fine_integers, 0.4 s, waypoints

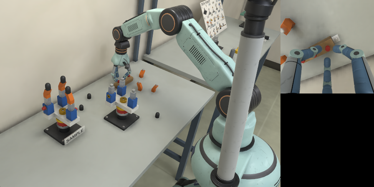R 592 -121 862, 0 0 -100, 86 51 0, 31, tips 0 -23 147, 20 12 146, -20 12 147. Base. Camera -138 848 1609, 43 -70 -57, -81 -58 11
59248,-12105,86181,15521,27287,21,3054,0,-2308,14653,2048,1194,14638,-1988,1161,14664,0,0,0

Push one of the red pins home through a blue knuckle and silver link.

59292,-11944,84428,15521,27290,19,1096,0,-1545,14440,1350,768,14385,-1242,733,14411,-3,9,0
